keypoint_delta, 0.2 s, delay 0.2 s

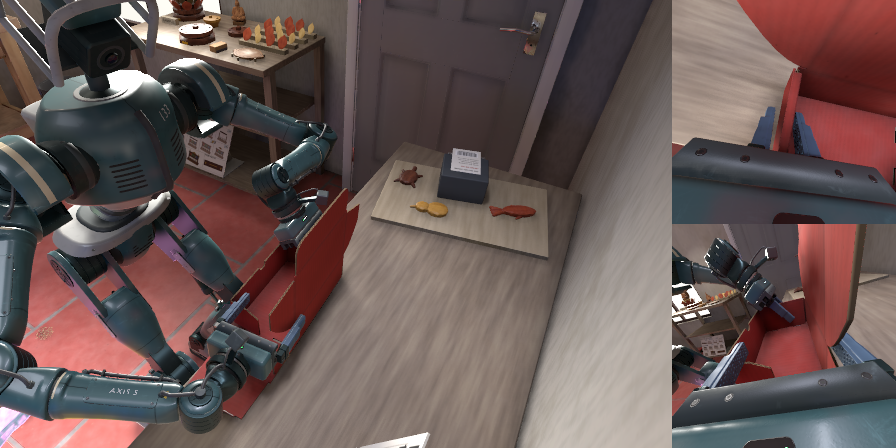R -108 665 510, 40 8 91, 91 2 -40, 107. L -19 706 687, 51 82 -26, -45 -1 -89, 26. Base. Camera 742, 1 66 75, 100 -2 0

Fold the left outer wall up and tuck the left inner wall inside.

R500505500503505498495501501 L501502501512498522490498479 B500500500
